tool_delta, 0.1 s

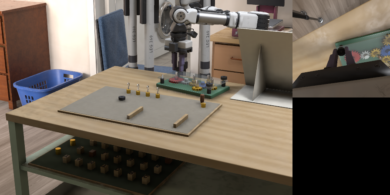R 129 546 1981, 0 100 -1, 77 0 -64, 23. Base. Camera 604, 0 32 95, 100 1 0

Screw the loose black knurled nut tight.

R500500500500500501514 B500500500
